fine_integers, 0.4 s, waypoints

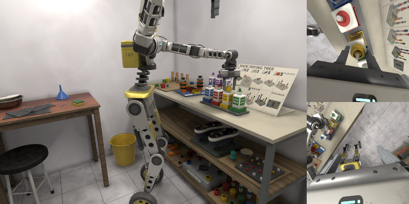R 407 -225 1345, 0 0 -100, 0 -100 0, 110. L 546 18 925, 0 0 -100, 100 4 0, 49. Base. Camera 281 -1269 1231, -17 94 -30, 99 17 -4
40666,-22481,134515,-31412,3,-14,11000,54592,1808,92486,-21704,-22686,-52,4918,0,0,0

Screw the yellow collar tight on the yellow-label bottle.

40664,-22481,134513,-31413,2,-13,11000,54557,1818,92496,-21757,-22638,-50,3339,0,-5,-1
